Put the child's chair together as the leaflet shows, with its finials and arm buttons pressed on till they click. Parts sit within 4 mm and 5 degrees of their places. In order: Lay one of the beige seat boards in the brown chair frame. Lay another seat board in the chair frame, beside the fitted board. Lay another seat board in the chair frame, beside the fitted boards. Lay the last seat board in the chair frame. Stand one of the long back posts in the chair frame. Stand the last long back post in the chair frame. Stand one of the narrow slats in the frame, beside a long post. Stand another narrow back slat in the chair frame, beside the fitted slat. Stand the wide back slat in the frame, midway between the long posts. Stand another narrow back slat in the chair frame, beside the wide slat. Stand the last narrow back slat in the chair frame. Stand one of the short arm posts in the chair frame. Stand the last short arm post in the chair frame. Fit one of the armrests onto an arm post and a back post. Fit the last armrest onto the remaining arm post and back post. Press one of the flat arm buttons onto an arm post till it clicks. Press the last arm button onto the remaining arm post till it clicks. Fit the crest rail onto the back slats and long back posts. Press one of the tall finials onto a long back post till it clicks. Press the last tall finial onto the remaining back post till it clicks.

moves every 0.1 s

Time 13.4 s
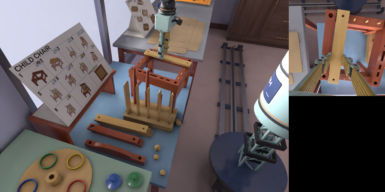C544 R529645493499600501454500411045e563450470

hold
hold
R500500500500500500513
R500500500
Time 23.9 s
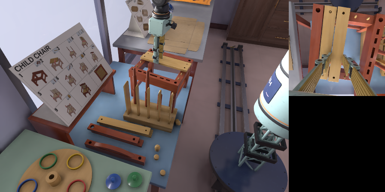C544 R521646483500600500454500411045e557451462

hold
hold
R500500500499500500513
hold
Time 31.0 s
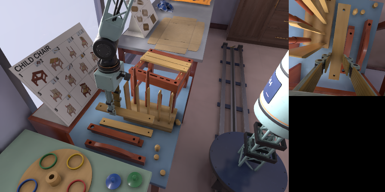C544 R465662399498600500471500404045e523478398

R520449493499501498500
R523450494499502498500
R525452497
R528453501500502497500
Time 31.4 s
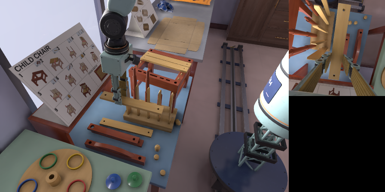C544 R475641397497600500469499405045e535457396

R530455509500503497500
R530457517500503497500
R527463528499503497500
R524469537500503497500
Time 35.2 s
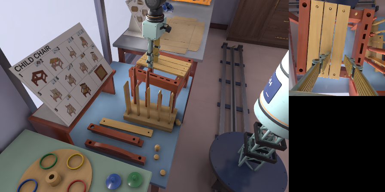C544 R513646474500600500454500411058e552452454

R495484500500499500500
R483478498500498500500
R469479495500498499500
R458484487500498499500
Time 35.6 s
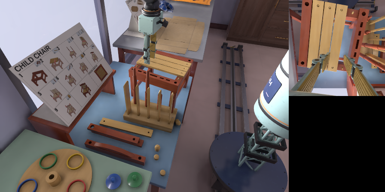C544 R506638473500600500456500410058e554448450

R454491479500497500500
R455500472
R458505467500498501500
R462509463500498501500
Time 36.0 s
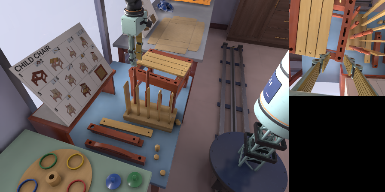C544 R487637461501600500459501409058e546453440

R465511460500498501500
R469514458499498502500
R472516457499498502503
R475518456499498502503
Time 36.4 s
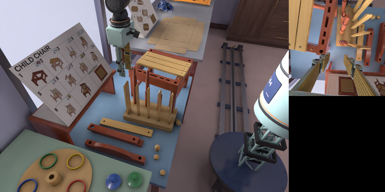C544 R473642444502600500461501408058e537460428

R477520455500499502503
R479521455500499502500
R482523454499498502500
R485525455
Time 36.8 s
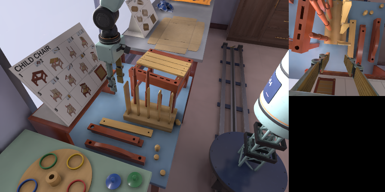C544 R464651424501600501463501407061e529469415

R488527455499498501500
R491530456
R494533457499498502500
R500536461499498502500
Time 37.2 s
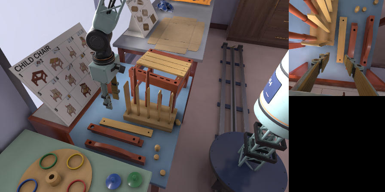C544 R460662408502600501465501406061e523480402

R505538466
R512543475499498501500
R518543487499497501500
R519536499
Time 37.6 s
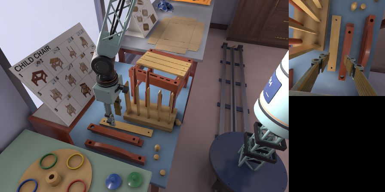C544 R464681394501600501469502405061e518492394

R518527508499498501500
R514518511499498501500
R510513509
R504507505499499500500
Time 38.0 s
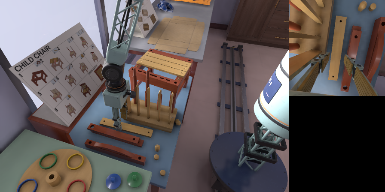C544 R470690398500600500471500404061e516497397

R501502502
R500500500500500500500
R500499500
hold
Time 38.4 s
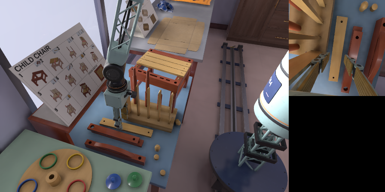C544 R471691398500600500471500404061e516497398

hold
hold
R500503500500500500493
R500506500500500500489
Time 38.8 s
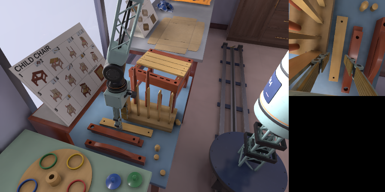C544 R471692398500600500471500404060e516498398

R500510500
R500512500
R500513500
R500512500
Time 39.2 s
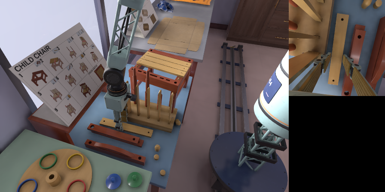C544 R470697398500600500471500404050e514502398

R500507500
hold
hold
R500500500500500500484
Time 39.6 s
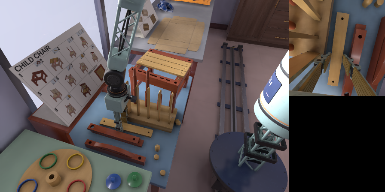C544 R470698398500600500471500404050e514503398

hold
hold
hold
hold
hold
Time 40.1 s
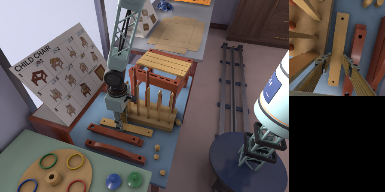C544 R470698398500600500471500404045e514503398

R500492500
R500483498
R500469492
R500460485
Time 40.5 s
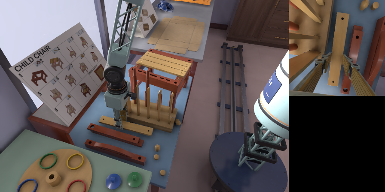C544 R470691397499600500471500404045e516497397

R501453479500501499500
R502451476
R505450478500501499500
R508449483500502498500
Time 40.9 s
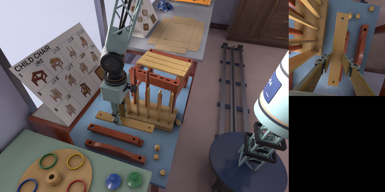C544 R471670388498600500470500405045e523479390

R511448490499502498500
R514448497499502498500
R517449506499503498500
R519451514500503498500
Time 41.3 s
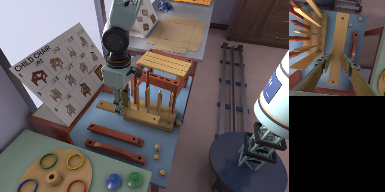C544 R477648386498600500466499406045e534459389

R521455522500503498500
R522458528500503498500
R523463534500503498500
R523468538500503497500
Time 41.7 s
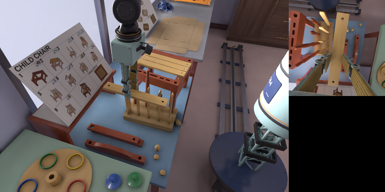C544 R487630397498600500462499407045e546442397

R523473541
R523476543501502498500
R524482546501503498500
R524485548501503498500
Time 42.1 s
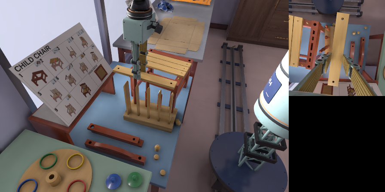C544 R497619416499600499459499409045e556433409

R522491550501502499500
R522496550501502499500
R521504551501502499500
R520511550501502498500
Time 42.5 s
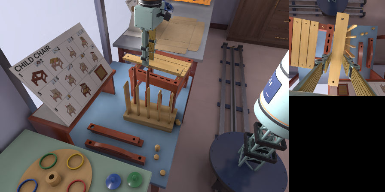C544 R506617437499600498456498410045e562430424

R519520547502502498500
R516528543
R512535534502501500500
R509537525
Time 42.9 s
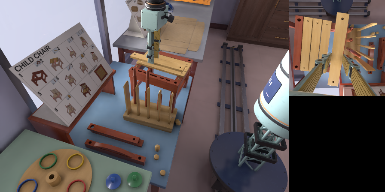C544 R513628455500600498454499411045e559437438

R505533515
R503526508
R502519503
R500514501
